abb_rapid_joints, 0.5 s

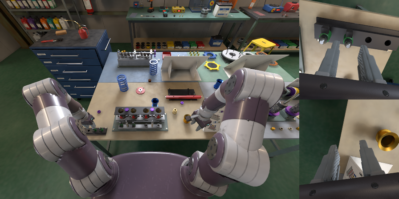R joints 20 6 41 112 0 21 45, 327 -288 937, 0 0 -100, 91 41 0, 38. L joints 36 32 36 91 -1 22 -36, 361 409 858, -1 0 -100, 1 100 0, 35. Torso joints 736. Base. Head 0 52. Camera 17 0 1604, 61 0 -79, 0 -100 0
T_ROB_R: MoveAbsJ [20.4,5.9,40.7,112.4,-0.3,21.2,45.5], vmax, fine, tool0;
T_ROB_R: g_MoveTo 37.5;
T_ROB_L: MoveAbsJ [36.1,31.5,36.4,90.9,-0.6,21.6,-36.3], vmax, fine, tool0;
T_ROB_L: g_MoveTo 34.5;
Set_torso [735.6];
Set_base [0.0,0.0,0.0];
Set_head [-0.1,52.0];

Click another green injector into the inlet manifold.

T_ROB_L: MoveAbsJ [35.7,38.7,38.2,86.4,0.3,16.7,-36.4], vmax, fine, tool0;
Set_head [0.1,52.0];
